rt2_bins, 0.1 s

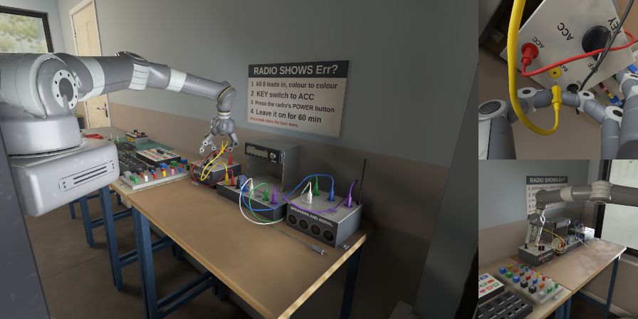R 840 -29 999, 22 15 -96, -32 94 8, 6, tips 0 -18 157, 30 95 176, 0 11 160, -30 95 176. Base. Camera -263 -508 1323, 90 32 -29, 34 -94 1

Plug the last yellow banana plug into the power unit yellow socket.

0 128 128 127 129 128 128 255 128 128 128 128 128 128 128 128 128 128 128 128 128 128 128
